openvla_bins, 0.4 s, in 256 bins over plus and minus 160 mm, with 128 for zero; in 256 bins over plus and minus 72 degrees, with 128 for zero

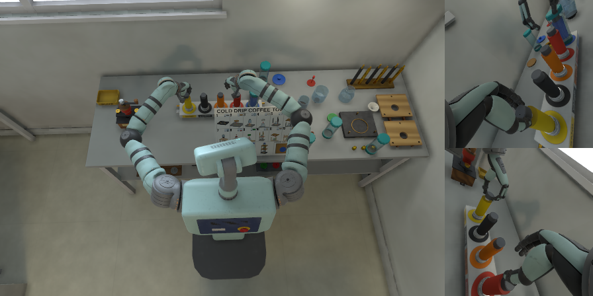R 44 -290 1438, 1 40 92, -61 -72 32, 40, tips 12 13 105, 17 66 105, 4 66 106. L -187 -277 1483, 1 39 92, -53 78 -33, 22, tips 12 -22 104, 18 -56 105, 4 -57 106. Base. Camera 1419, -1 -40 -92

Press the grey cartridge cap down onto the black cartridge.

128 128 128 128 128 128 126 128 128 128 128 128 128 128 128 128 128 129 131 128 128 128 22 129 128 128 128 128 128 128 128 128 128 128 128
